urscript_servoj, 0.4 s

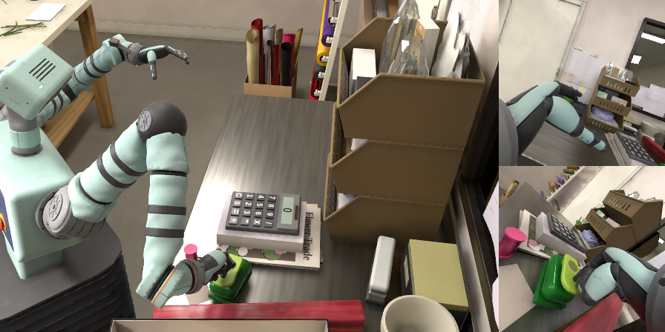R joints 147 49 103 130 49 118 -12, 267 -486 80, 37 6 -93, 92 14 37, 0, tips 18 37 67, 15 40 105, 5 36 63. L joints 57 59 -13 118 101 -45 79, 477 87 255, -8 -97 -24, -94 16 -32, 81, tips 13 10 103, 18 -89 104, 3 -89 105. Torso joints 228. Camera -102 -1098 951, 45 63 -63, 81 -58 0
servoj([2.5735, 0.8604, 1.8051, 2.2730, 0.8559, 2.0560, -0.2102]) # right
rq_move(255) # right
set_thumb([0.018, 0.037, 0.067]) # right
set_index([0.015, 0.040, 0.105]) # right
set_middle([0.005, 0.036, 0.063]) # right
servoj([0.9924, 1.0338, -0.2257, 2.0571, 1.7681, -0.7806, 1.3802]) # left
rq_move(0) # left
set_thumb([0.013, 0.010, 0.103]) # left
set_index([0.018, -0.089, 0.104]) # left
set_middle([0.003, -0.089, 0.105]) # left
set_torso([0.228])

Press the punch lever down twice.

servoj([2.5927, 0.8242, 1.7671, 2.2663, 0.8241, 2.0738, -0.1766]) # right
set_thumb([0.018, 0.038, 0.068]) # right
set_index([0.014, 0.041, 0.105]) # right
set_middle([0.005, 0.037, 0.063]) # right
servoj([0.9916, 1.0367, -0.2235, 2.0613, 1.7672, -0.7800, 1.3838]) # left
